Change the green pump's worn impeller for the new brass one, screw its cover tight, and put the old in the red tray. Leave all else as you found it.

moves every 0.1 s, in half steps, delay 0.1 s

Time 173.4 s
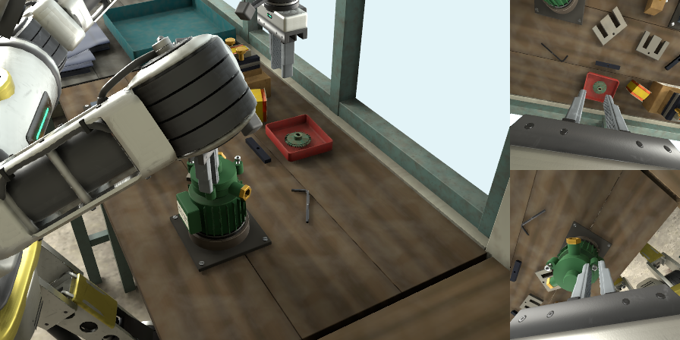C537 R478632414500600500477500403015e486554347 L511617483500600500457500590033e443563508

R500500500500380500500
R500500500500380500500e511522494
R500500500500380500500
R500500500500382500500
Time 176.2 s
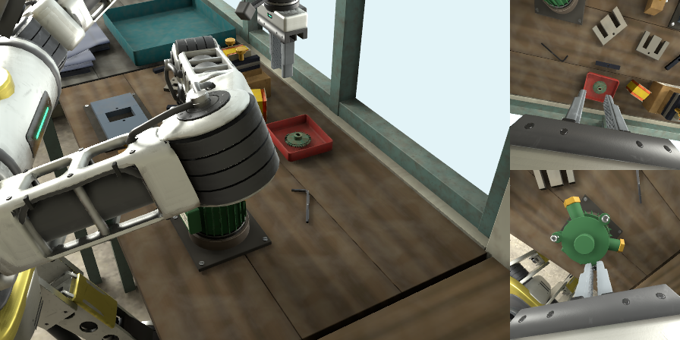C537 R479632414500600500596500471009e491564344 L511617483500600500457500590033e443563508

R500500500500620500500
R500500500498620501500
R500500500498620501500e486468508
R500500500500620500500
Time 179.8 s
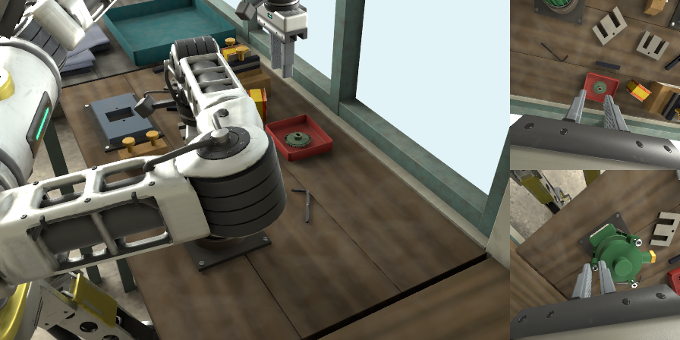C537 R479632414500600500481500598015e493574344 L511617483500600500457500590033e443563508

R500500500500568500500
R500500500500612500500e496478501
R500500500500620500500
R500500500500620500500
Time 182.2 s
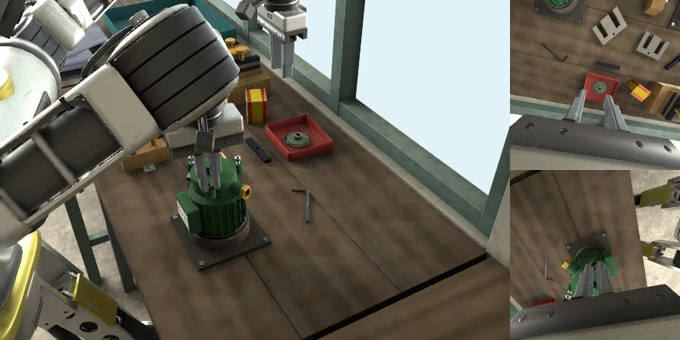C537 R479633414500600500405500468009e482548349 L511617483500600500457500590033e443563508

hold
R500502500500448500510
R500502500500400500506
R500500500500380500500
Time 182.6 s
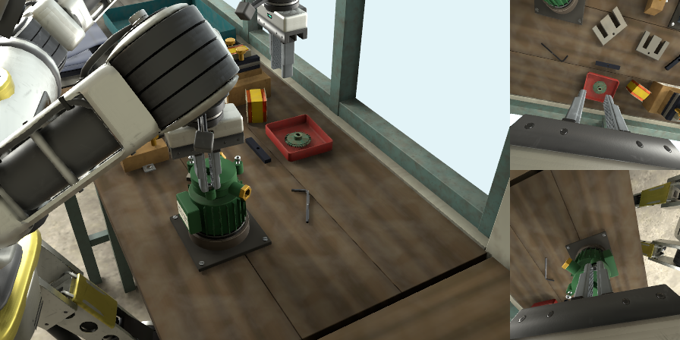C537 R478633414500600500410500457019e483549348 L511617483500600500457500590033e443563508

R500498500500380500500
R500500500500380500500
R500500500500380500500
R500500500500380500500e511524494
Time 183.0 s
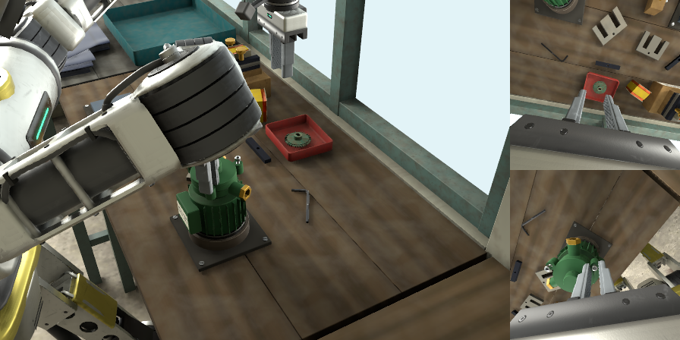C537 R478633414500600500477500403015e487556346 L511617483500600500457500590033e443563508

R500500500500382500500
R501500502500382500500
R503500500500380500500
R502500499500380500500
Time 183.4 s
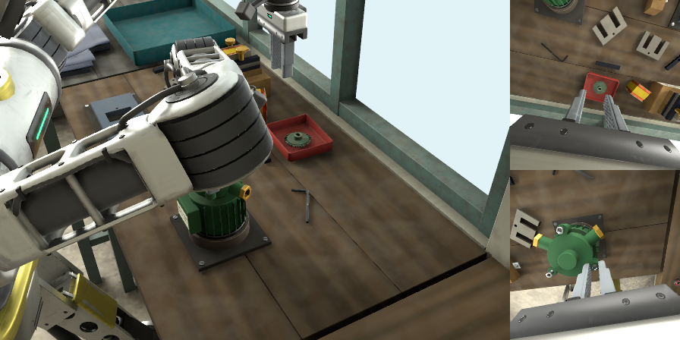C537 R478633414500600500561500421015e490562345 L511617483500600500457500590033e443563508

R500500500500382500500
R498500501500382500500e506516498
R500500500500380500500
R500502500500380500500
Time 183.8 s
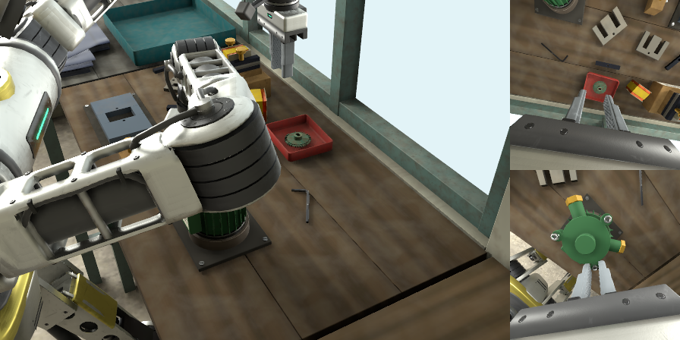C537 R479633414500600500600500498015e492567344 L511617483500600500457500590033e443563508

R500502500500380500500
R500500500500380500500
R500500500500380500500
R500500500500382500500
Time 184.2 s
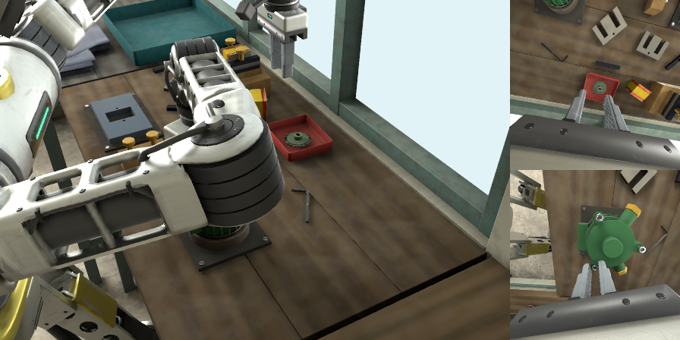C537 R479633414500600500564500577015e493571344 L511618483500600500457500590033e443563508

R500500500500382500500
R500500500500380500500e502508499
R500500500500396500485
R500500500500480500500
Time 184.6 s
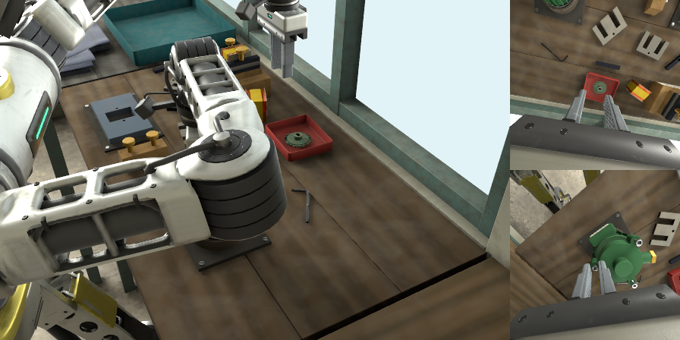C537 R479633414500600500481500598015e493574344 L511618483500600500457500590033e443563508

R500500500498568501500
R500500500498610501500
R500500500500620500500
R500500500500620500500
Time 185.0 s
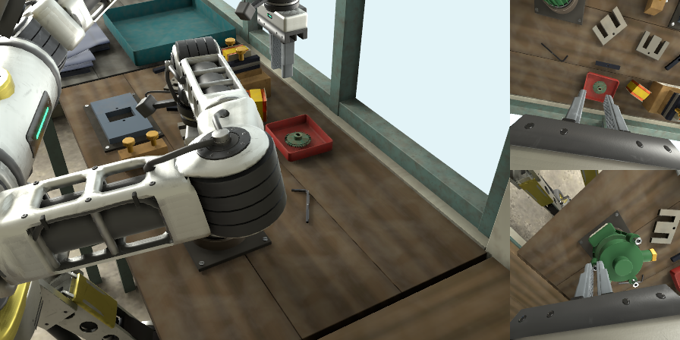C537 R479633414500600500507500600008e493574344 L511618483500600500457500590033e443563508

R500500500500620500500e496480501
R500500500500620500500
R500500500500620500500
R500500500500620500500
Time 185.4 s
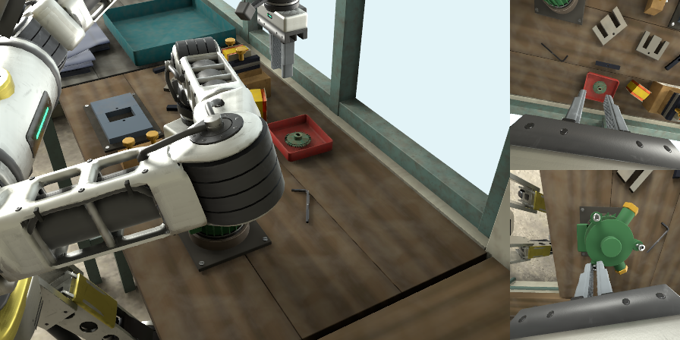C537 R479633414500600500582500557008e492570344 L511617483500600500457500590033e443563508

R500500500499618498500
R500500500499618498500e492476506
R500500500500620500500
R500500500500620500500
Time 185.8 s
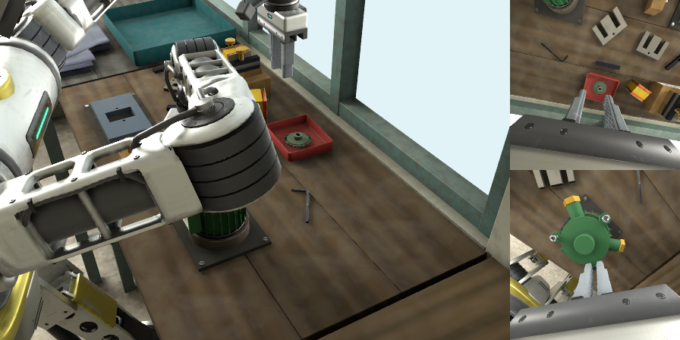C537 R479633414500600500596500472008e491566344 L511618483500600500457500590033e443563508

R500500500500620500500e491474504
R500500500500620500500
R500500500500618500500
R500500500500618500500
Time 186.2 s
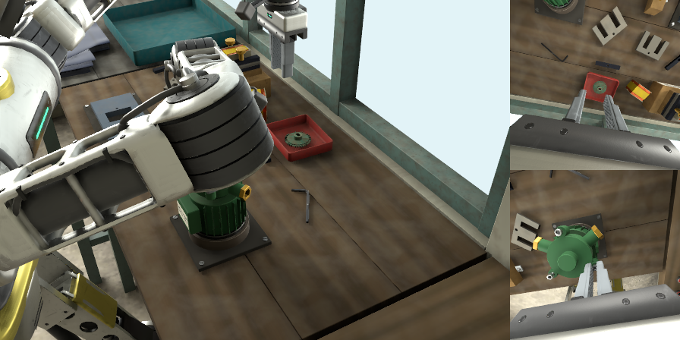C537 R478633414500600500538500407008e489560345 L511617483500600500457500590033e443563508

R500500500500620500500e483466508
R500500500500620500500
R500500500498620501500
R500498500498620501500
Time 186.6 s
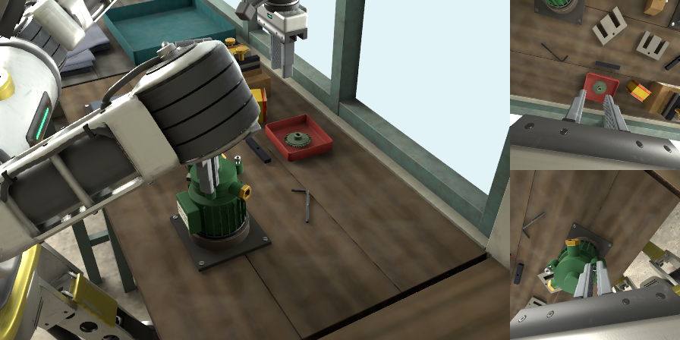C537 R478633414500600501452501412009e486554347 L511618483500600500457500590033e443563508

R502498499500612500500
R502500499500570500500
R500500500500526500500
hold
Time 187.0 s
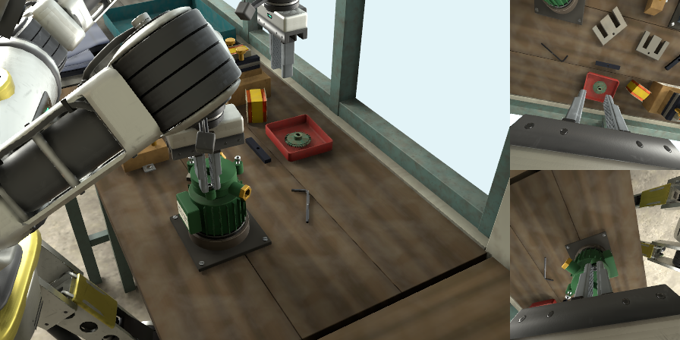C537 R479633414500600500405500467009e483548349 L511617483500600500457500590033e443563508

hold
R500500500500500500510
R500500500500500500507
hold
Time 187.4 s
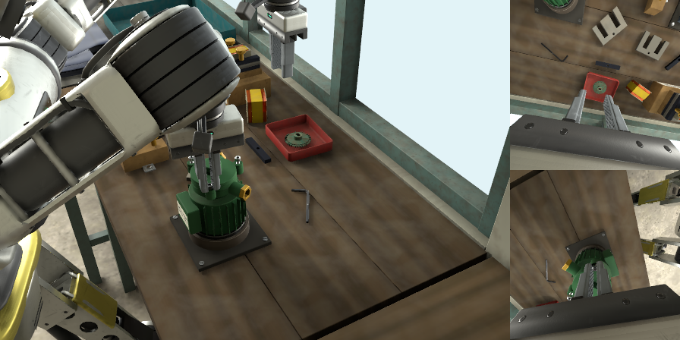C537 R479633414500600500405500469008e483548349 L511617483500600500457500590033e443563508

hold
R500498500
R500490500
R500482500500496500500
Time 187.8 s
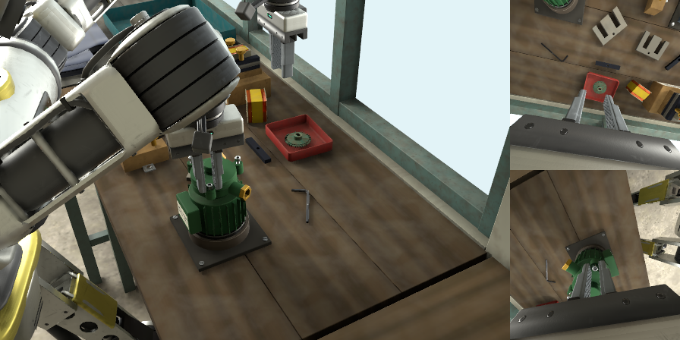C537 R478633414500600500405500469015e483548349 L511618483500600500457500590033e443563508

R500476503500482500500
R498476504500462500505
R496484508500432500500
R494494509500404500500
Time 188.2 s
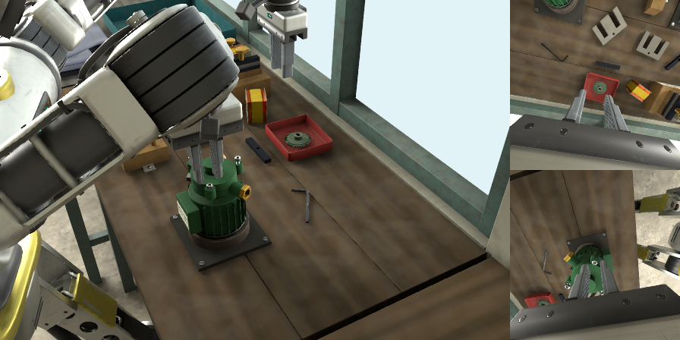C537 R478628415500600500413500450020e482548347 L511617483500600500457500590033e443563508

R496500511500390500500
R496502511500388500500
R494502512500388500500
R494500512500388500500
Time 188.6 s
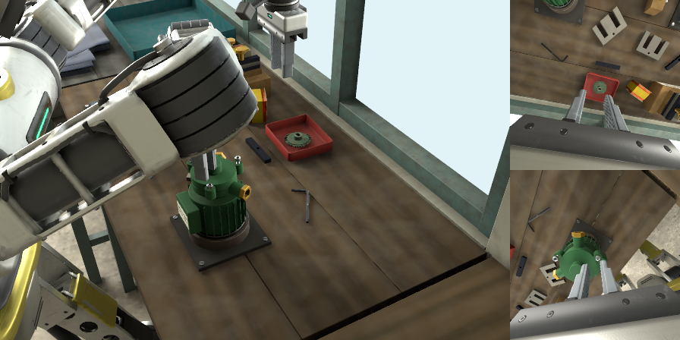C537 R477628417500600500476500403020e486554348 L511618483500600500457500590033e443563508

R494500512500388500500
R494500512500388500500
R494500512500388500500
R496500511502388499500
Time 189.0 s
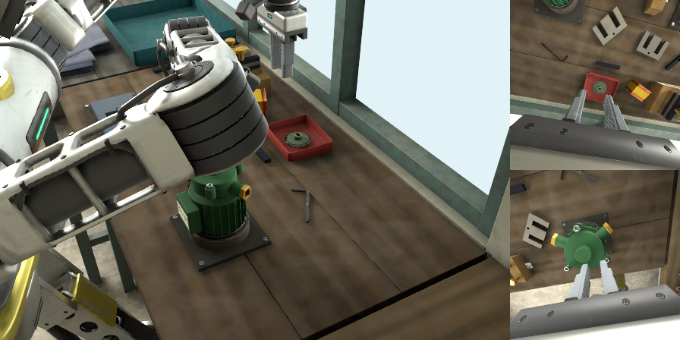C537 R476627420500600500556500417020e488560350 L511618483500600500457500590033e443563508

R496500511500388500500
R493502510500388500500
R494500512500388500500e503516510
R494500512500388500500e501514512
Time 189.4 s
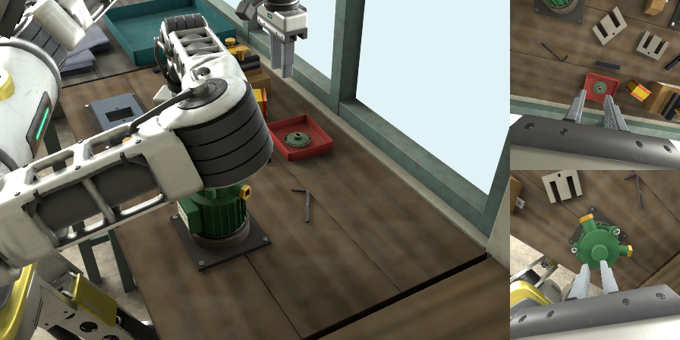C537 R475628422500600500599500486020e490566352 L511618483500600500457500590033e443563508

R494500512500388500500e503518510
R494500512500388500500e503520510
R494500512500388500500e501516512
R496500511500386500500
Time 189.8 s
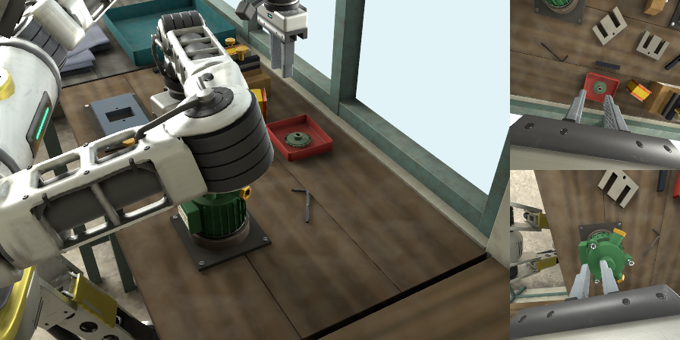C537 R473627425500600500576500565020e490569355 L511617483500600500457500590033e443563508

R496500511500386500500
R493500510500388500500
R494500512500388500500
R494502512500388500500
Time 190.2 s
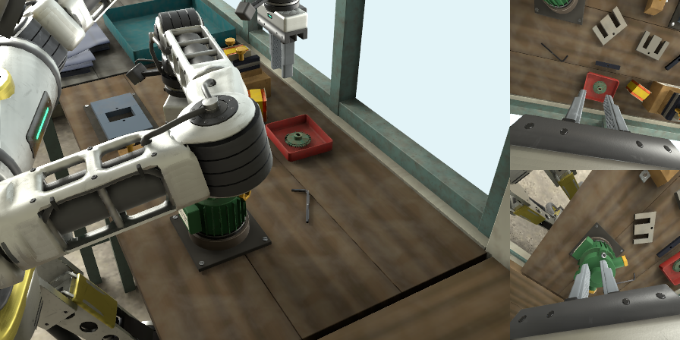C537 R472627427500600500502500600020e490573357 L511618483500600500457500590033e443563508

R494500512500388500500
R494500512500388500500
R496500511500388500500
R496500511500388500500
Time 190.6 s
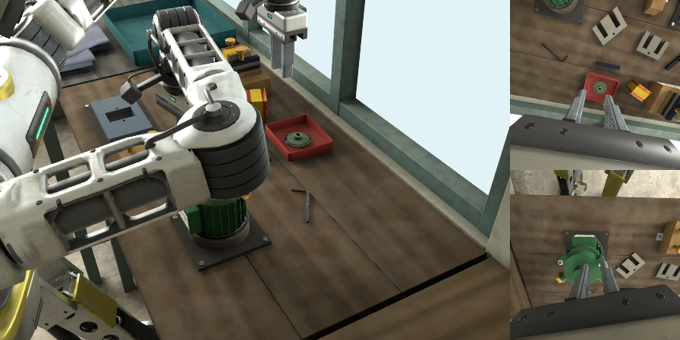C537 R471628430500600500427500569020e490576360 L511618483500600500457500590033e443563508

R494500512500390500500
R493502510500398500500
R496504505500428500500
R500504503500460500500
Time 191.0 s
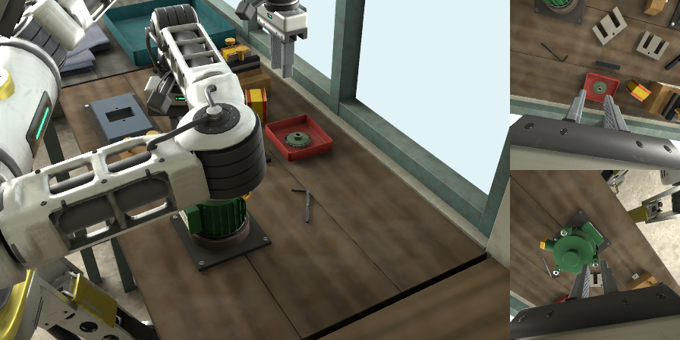C537 R470628432500600500400500499020e489578363 L511618483500600500457500590033e443563508

R500504503500484500500
R498502501
hold
hold
hold
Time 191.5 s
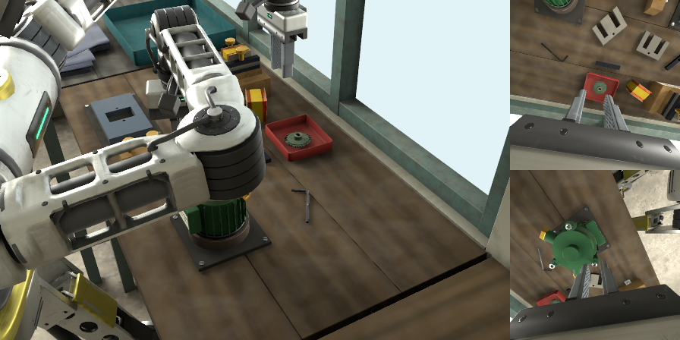C537 R470628432499600500401499487020e489579363 L511617483500600500457500590033e443563508

R500502500500500500495
R500506500
R502510499
R502512499
R500512500
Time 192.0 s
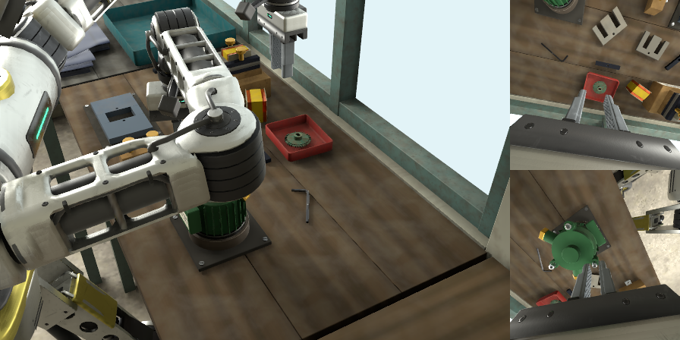C537 R470629432500600500401500487015e489580363 L511618483500600500457500590033e443563508

R500508500
hold
R500500500500500500485
hold
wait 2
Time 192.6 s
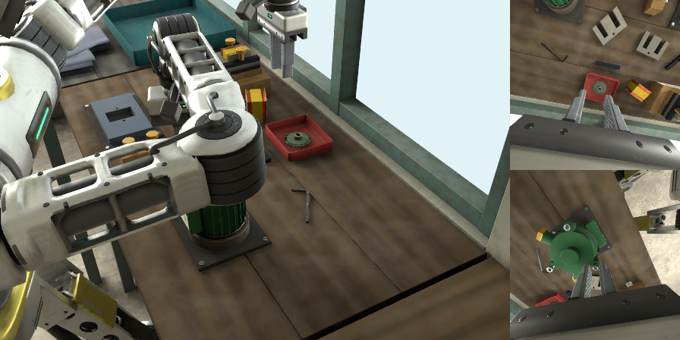C537 R470631432499600500401499487015e490581363 L511618483500600500457500590033e443563508

hold
hold
R500500500500508500500
R500500500500548500500
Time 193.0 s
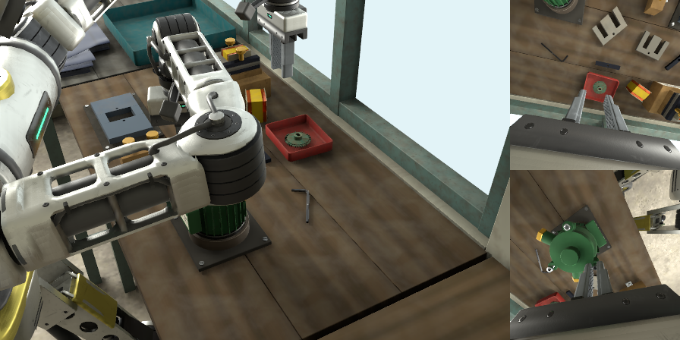C537 R470631432500600500401499488009e490580363 L511617483500600500457500590033e443563508

R500500500500590500500
R500500500500610500500
R500500500500614500500
R500500500500616500500
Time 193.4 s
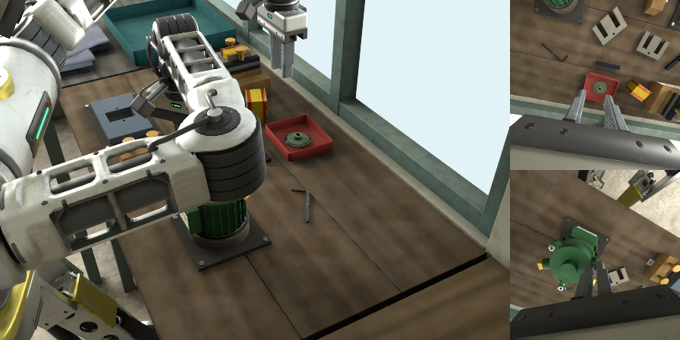C537 R470631432500600500414500551009e490579363 L511618483500600500457500590033e443563508

R500500500500616500500
R500500500500616500500
R500502500500616500500
R500502500500616500500
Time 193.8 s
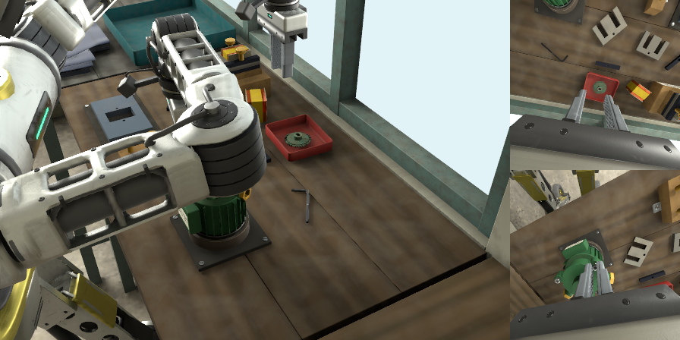C537 R470631432500600500483500599009e489577363 L511618483500600500457500590033e443563508

R500502500500616500500
R500502500500616500500
R500502500500614500500
R500502500500614500500e496480501
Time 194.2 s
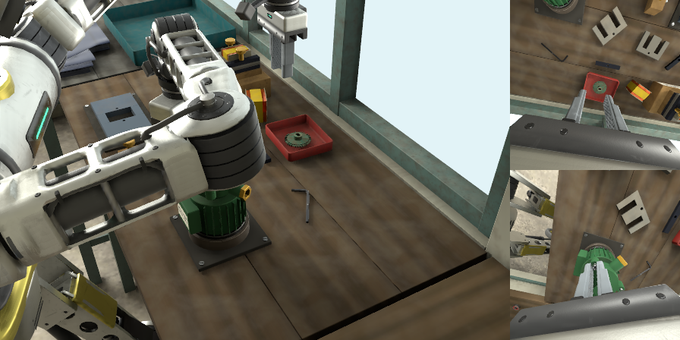C537 R470631432500600500564500577009e489575363 L511617483500600500457500590033e443563508

R500502500500616500500
R500502500500616500500
R500502500500616500500
R500502500500616500500
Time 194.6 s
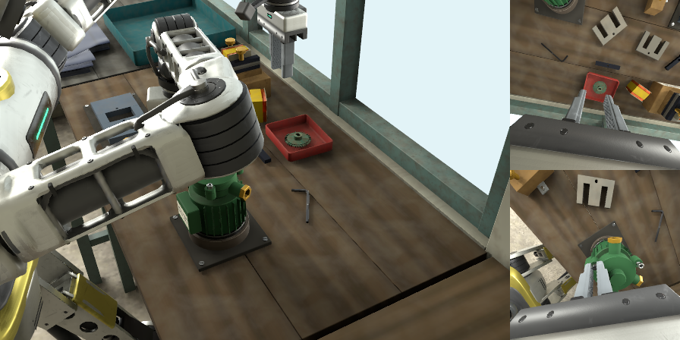C537 R470631432500600500600500501009e488571363 L511618483500600500457500590033e443563508

R500502500500616500500
R500502500500614500500
R500502500500614500500
R500502500500616500500
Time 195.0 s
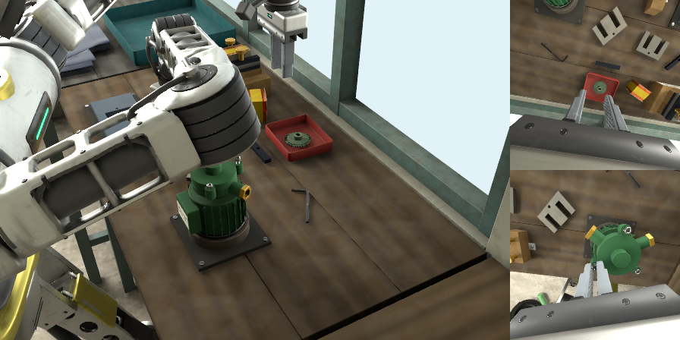C537 R470631432500600500566500425009e487567363 L511617483500600500457500590033e443563508

R500502500500616500500
R500502500500616500500
R500502500500616500500
R500502500500614500500
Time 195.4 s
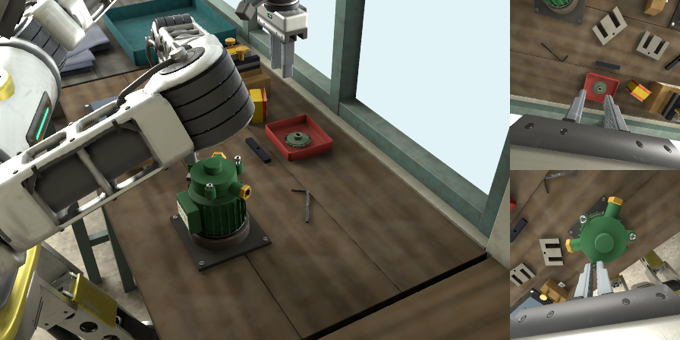C537 R470631432500600500485500401009e485563363 L511617483500600500457500590033e443563508

R500502500500614500500
R500502500500616500500
R500502500500608500500
R500502500500568500500
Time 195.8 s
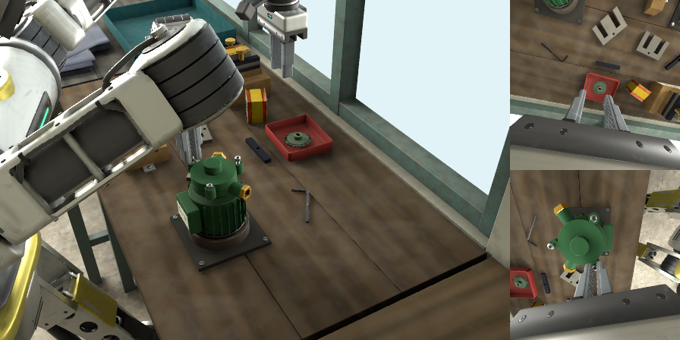C537 R470631432500600500416500446009e483557364 L511617483500600500457500590033e443563508

hold
hold
R500502500500500500500
hold
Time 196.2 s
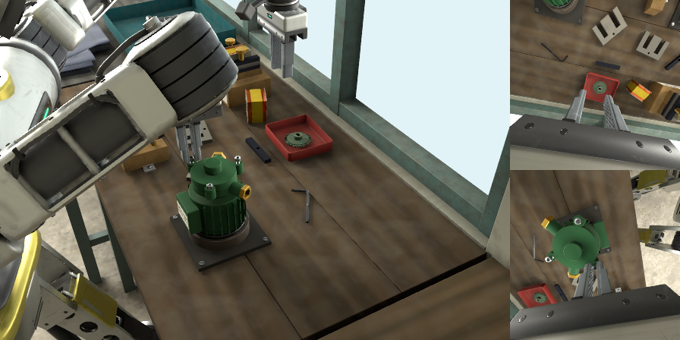C537 R470631432500600500407500464009e482555364 L511617483500600500457500590033e443563508

hold
R500502500500450500510
R500502500500400500506
R500502500498380501500
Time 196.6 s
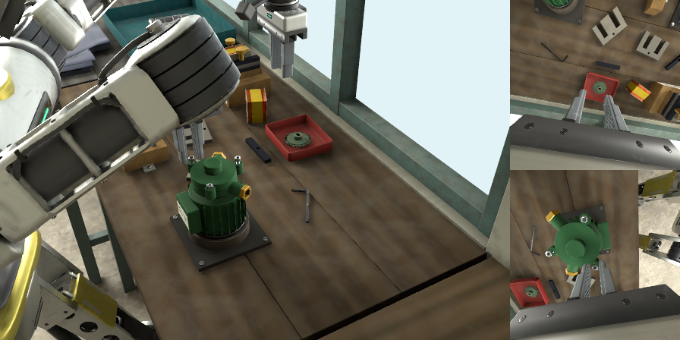C537 R470632432500600500418500443019e482556364 L511617483500600500457500590033e443563508

R501498502500380500500
R501500502500382500500
R500500500500382500500
R500500500500382500500
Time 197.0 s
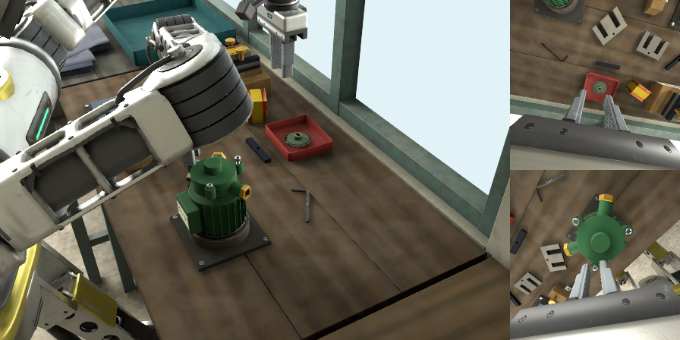C537 R470632432500600500493500400019e485562363 L511617483500600500457500590033e443563508

R500500500500382500500
R500500500500382500500
R500500500500382500500
R500500500500382500500
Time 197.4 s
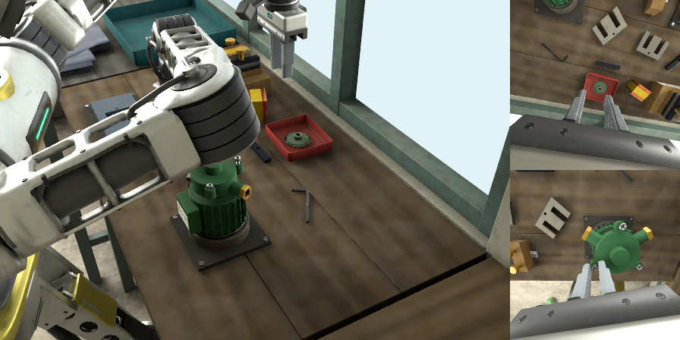C537 R470632432500600500572500431015e487567363 L511617483500600500457500590033e443563508

R500500500500382500500
R500500500500382500500
R500500500500382500500
R500502500500382500500
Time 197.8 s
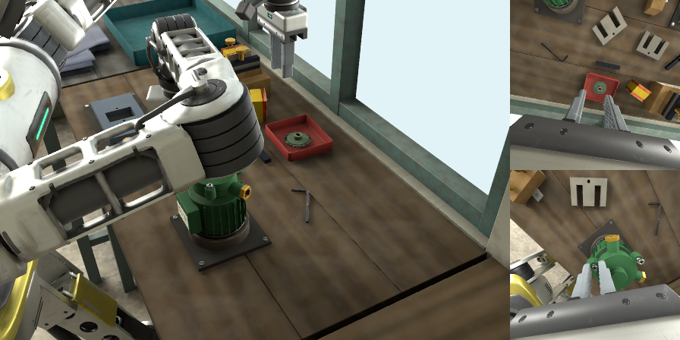C537 R470631432500600500599500512015e488572363 L511617483500600500457500590033e443563508

R500500500500382500500
R500500500500382500500
R500500500500382500500
R500500500500382500500
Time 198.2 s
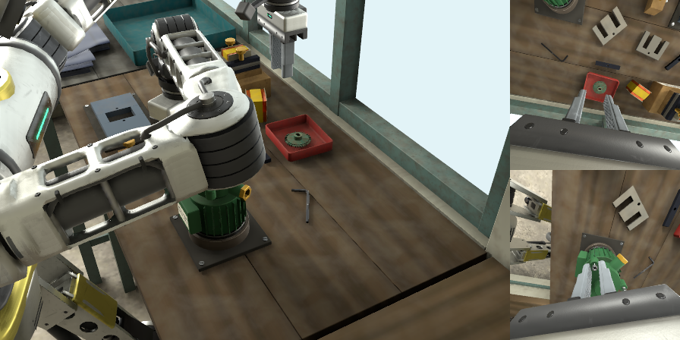C537 R470632432500600500554500584015e489575363 L511617483500600500457500590033e443563508

R500500500500382500500
R500500500500382500500
R500500500500398500485
R500500500500480500500
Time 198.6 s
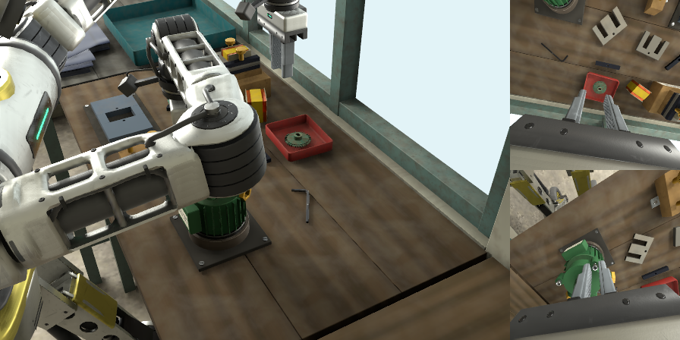C537 R470632432500600500470500596012e489578363 L511617483500600500457500590033e443563508

R500500500500568500500
R500502500498610501500
R500502500498618501500
R500502500500618500500
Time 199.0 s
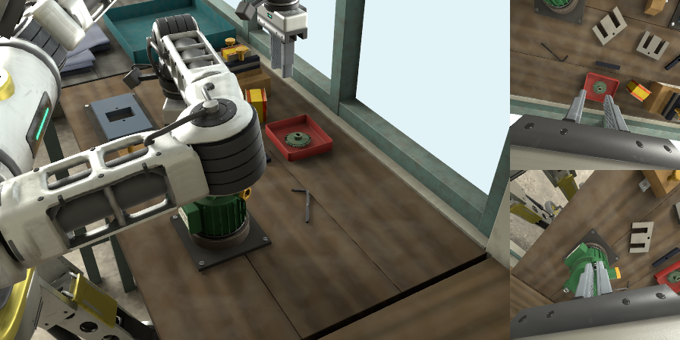C537 R470631432500600500517500599008e489577363 L511617483500600500457500590033e443563508

R500502500500618500500
R500502500500618500500
R500502500500618500500e496478501
R501502502500618500500
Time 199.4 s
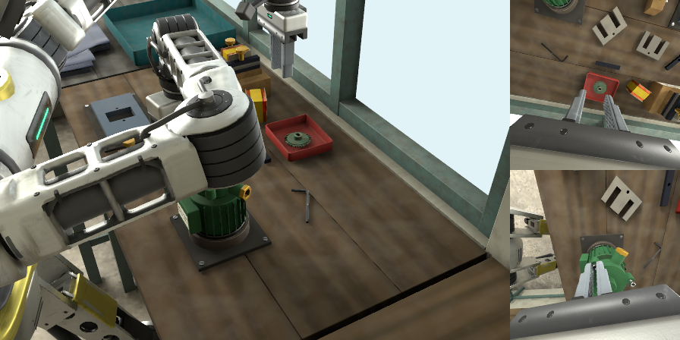C537 R470631432500600500587500550008e489574363 L511617483500600500457500590033e443563508

R501502502500618500500
R501502502499618498500
R501502502499618498500
R501502502500618500500
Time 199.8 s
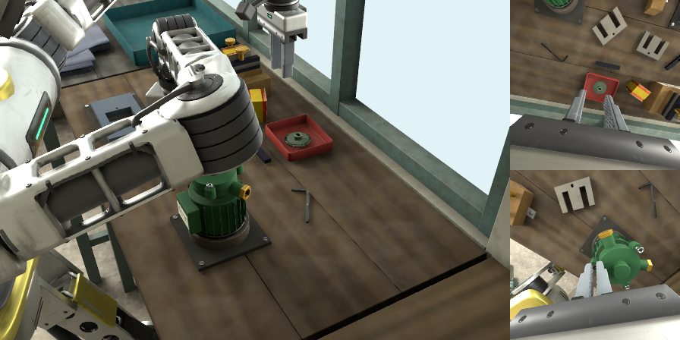C537 R470631432500600500593500464008e488570363 L511617483500600500457500590033e443563508

R501502502500618500500
R501502502500618500500
R501502502500618500500
R501502502499618498500
